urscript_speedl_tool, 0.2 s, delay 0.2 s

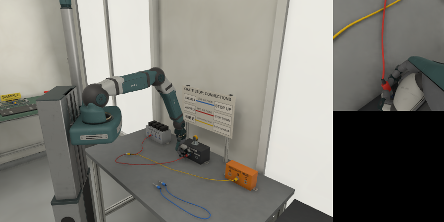R 129 773 1332, 65 74 -19, -59 64 49, 3, tips 18 33 107, 20 57 108, 6 46 62. Base. Camera 1625, 0 33 94, 100 1 0

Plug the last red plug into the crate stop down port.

speedl(in_tool([0.062, 0.000, -0.020, 0.00, 0.00, 0.00]), a=5)
rq_move(227)
set_thumb([0.000, 0.000, 0.000])
set_index([0.000, 0.010, 0.001])
set_middle([0.000, -0.003, 0.005])
set_base([0.000, 0.000, 0.00])
